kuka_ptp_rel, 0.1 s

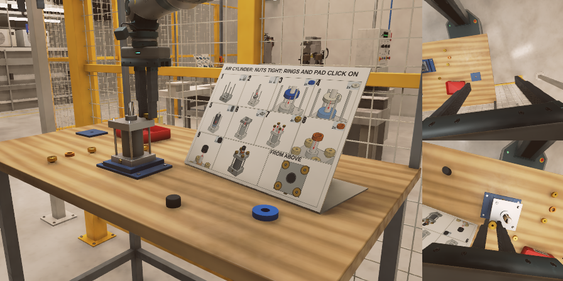R joints 78 52 -89 119 -100 86 -116, 515 -259 986, -1 0 -100, -5 100 0, 23. L joints 105 56 -75 98 -77 115 -134, 563 383 1297, 0 0 -100, 0 100 0, 128. Torso joints 815. Base. Camera -100 -953 1140, 76 60 -24, 62 -78 -1

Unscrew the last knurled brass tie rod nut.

R: PTP_REL {A1 0.22, A2 -0.02, A3 -0.27, A4 -0.02, A5 0.07, A6 -0.09, A7 -9.55}
R: GRIP(0.0)
